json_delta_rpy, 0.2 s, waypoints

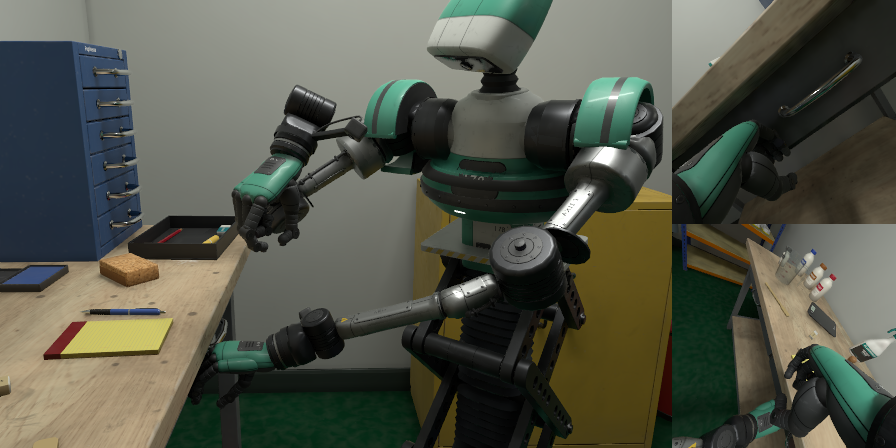R 510 -128 265, 0 0 -100, 100 1 0, 13, tips 17 27 107, 17 67 108, 6 44 74, -10 40 66, -21 39 60. L 532 -262 -8, 33 -38 -87, -56 66 -50, 25, tips 15 -27 125, 21 -67 125, 4 -67 126, -12 -67 122, -28 -70 109. Camera 1034 411 493, -75 -61 -25, -63 78 0

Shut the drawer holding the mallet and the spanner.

{"right": {"position": {"x": 0.1, "y": 0.1, "z": 0.0}, "thumb": {"thumb_x": 0.0, "thumb_y": 0.1, "thumb_z": 0.0}, "index": {"index_x": 0.0, "index_y": -0.7, "index_z": 0.0}, "middle": {"middle_x": -0.1, "middle_y": 0.1, "middle_z": -0.2}, "ring": {"ring_x": -0.1, "ring_y": -0.1, "ring_z": -0.2}, "little": {"little_x": 0.6, "little_y": -0.1, "little_z": -0.6}}, "left": {"position": {"x": 3.4, "y": -3.9, "z": 0.6}, "rotation": {"roll": -0.1, "pitch": 0.0, "yaw": -0.1}, "thumb": {"thumb_x": 0.1, "thumb_y": 0.0, "thumb_z": 0.0}, "index": {"index_x": 0.0, "index_y": 0.9, "index_z": 0.2}, "middle": {"middle_x": 0.0, "middle_y": -0.3, "middle_z": 0.0}, "little": {"little_x": 0.1, "little_y": 0.1, "little_z": 0.0}}}
